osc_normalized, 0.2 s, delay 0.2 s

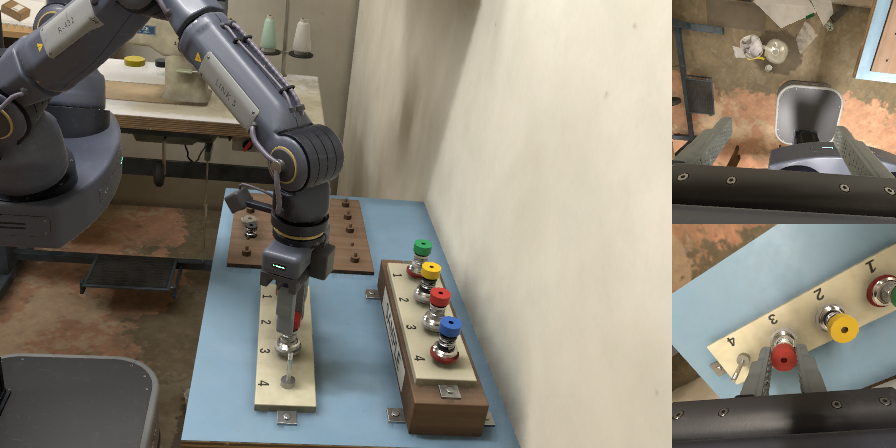R 493 -513 919, 0 0 -100, 42 91 0, 25. L 356 206 1124, 0 0 -100, 0 -100 0, 110. Base. Camera 430 -1270 1451, 13 88 -46, 99 -9 11

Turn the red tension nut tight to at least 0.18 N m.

[0.000, 0.000, 0.000, 0.000, 0.000, 0.173, 0.34, 0.000, 0.000, 0.000, 0.000, 0.000, 0.000, -1.00, 0.000, 0.000, 0.000]
